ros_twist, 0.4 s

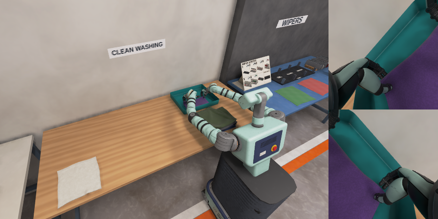R 792 -95 33, 9 1 -100, 100 0 9, 22, tips 12 22 104, 18 57 105, 3 56 105. L 791 111 34, 9 0 -100, -100 1 -9, 22, tips 12 -22 104, 17 -56 105, 3 -56 105. Base. Camera -322 828 1064, 70 -30 -65, -41 -91 -2

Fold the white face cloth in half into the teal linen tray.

right_twist: {linear: {x: 0.016, y: 0.000, z: 0.037}, angular: {x: -0.01, y: -0.10, z: 0.00}}
right_gripper: {position: 0.032}
right_thumb: {thumb_x: 0.000, thumb_y: -0.013, thumb_z: 0.000}
right_index: {index_x: 0.000, index_y: 0.011, index_z: 0.000}
right_middle: {middle_x: 0.000, middle_y: 0.012, middle_z: 0.000}
left_twist: {linear: {x: 0.017, y: -0.001, z: 0.038}, angular: {x: -0.01, y: -0.10, z: 0.00}}
left_gripper: {position: 0.032}
left_thumb: {thumb_x: -0.002, thumb_y: 0.010, thumb_z: 0.000}
left_index: {index_x: 0.000, index_y: -0.010, index_z: 0.000}
left_middle: {middle_x: 0.000, middle_y: -0.011, middle_z: 0.000}
cmd_vel: {linear: {x: 0.000, y: 0.000}, angular: {z: 0.000}}
